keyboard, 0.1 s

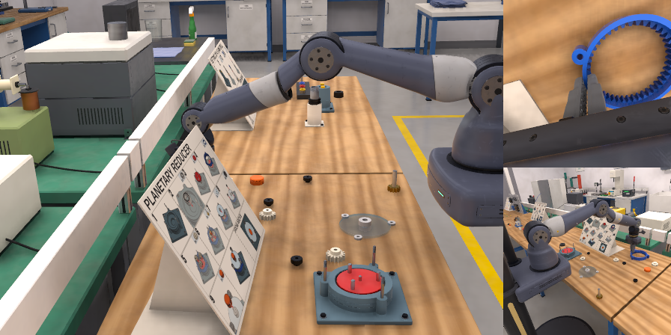R -140 627 1389, 0 100 -1, 14 1 99, 5. Base. Camera 655, -1 36 93, 100 3 0

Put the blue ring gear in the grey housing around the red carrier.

> d1 r15 q1 x5
